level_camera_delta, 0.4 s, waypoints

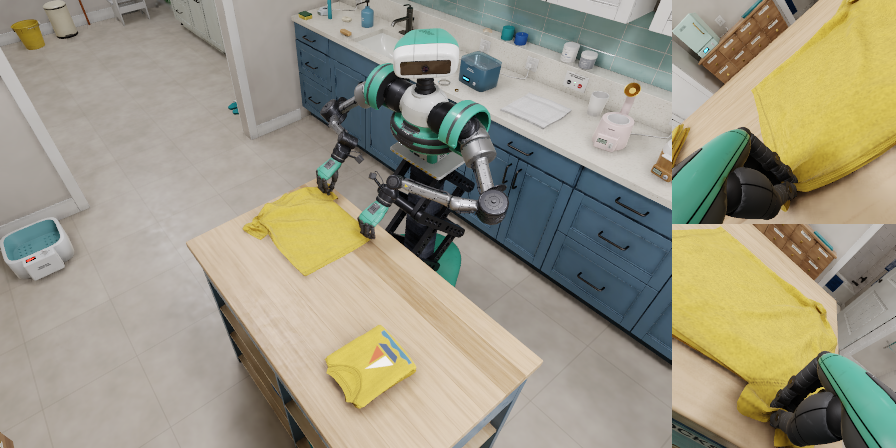R -83 1180 1420, -4 100 -2, -81 -5 -59, 0, tips 15 39 125, 21 52 126, 5 53 126, -13 47 122, -28 49 110. L 60 1181 1176, -4 100 -2, 81 5 59, 0, tips 17 -44 124, 21 -53 126, 3 -47 125, -12 -47 122, -28 -49 109. Base. Camera 1200, -3 69 72, 100 5 0

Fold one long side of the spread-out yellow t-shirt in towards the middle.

R493472495t508548468i497471484m500484491r500501500l500500500 L497483496500500500500t506457469i497531483m502513492r500499500l500499500 B500500500
